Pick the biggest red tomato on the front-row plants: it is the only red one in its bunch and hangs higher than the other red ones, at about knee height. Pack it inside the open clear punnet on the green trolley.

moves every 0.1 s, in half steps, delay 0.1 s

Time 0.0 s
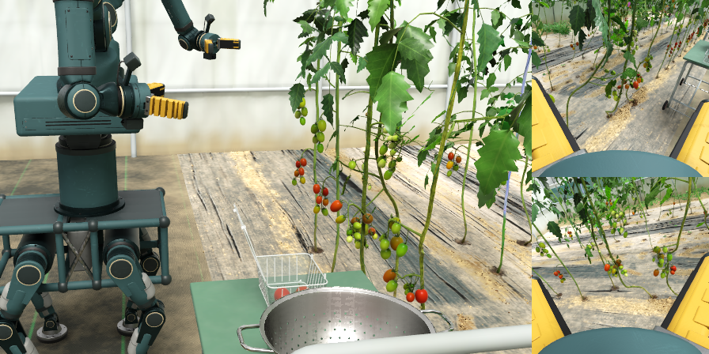C517 R452559579586507551550514414087e405474576 L464554816571507430430504429087e396483812

hold
R506506510499500502500
R515514523500502504497
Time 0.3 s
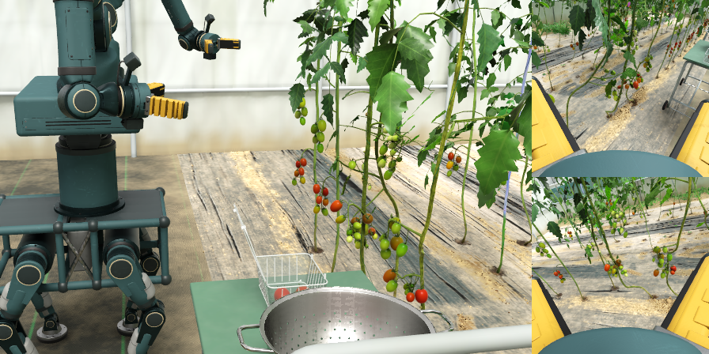C517 R452559579586507551550514414087e405474576 L464554816571507430430504429087e396483812

R530528542500504509500
R542540558500506513495
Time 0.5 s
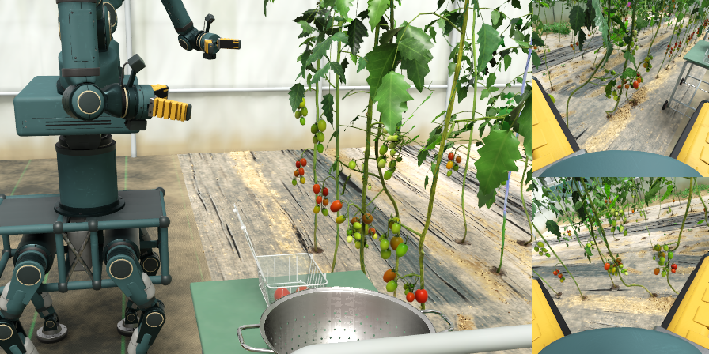C517 R454561582586509550548515414084e406474576 L464554816571507430430504429087e396483812

R549546570498508517500
R553548577497508519497
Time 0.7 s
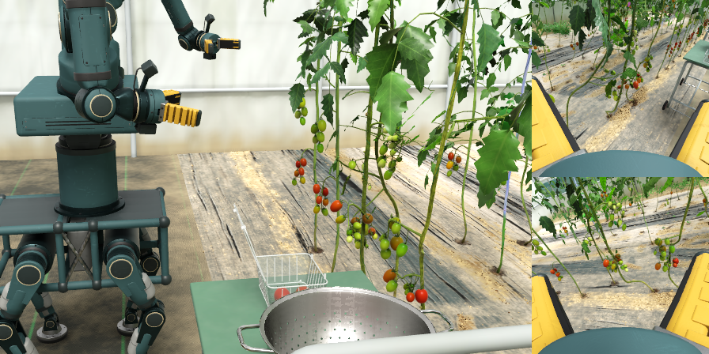C517 R461567591587515547545518412082e411476575 L464554816571507430430504429087e396483812

R551550576499508520500
R554550575500508518497
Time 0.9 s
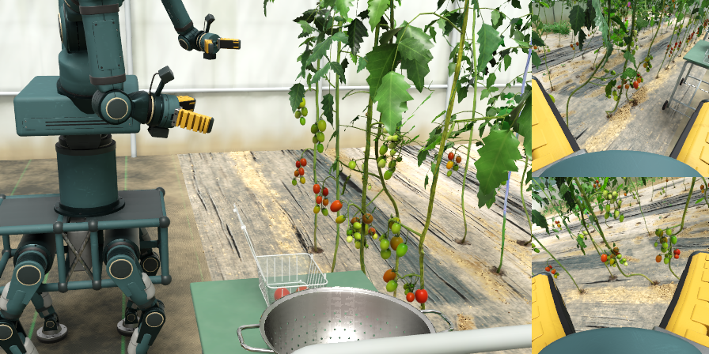C517 R467572599587521545541521411080e415478575 L464554816571507430430504429087e396483812

R553552577498508517500
R553550577498506517500
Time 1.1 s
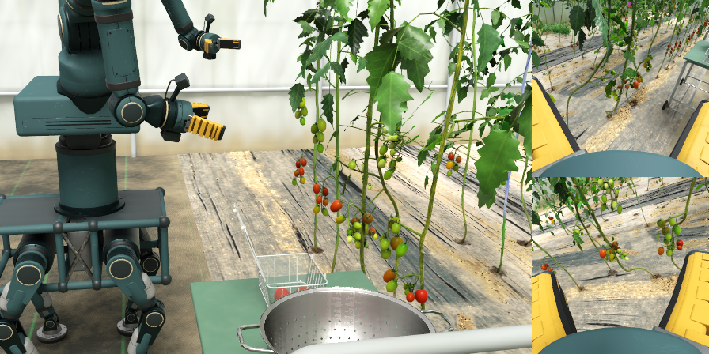C517 R471576605587525543538523410078e418479575 L464554816571507430430504429087e396483812

R553550577499506520500
R554548575499508520495
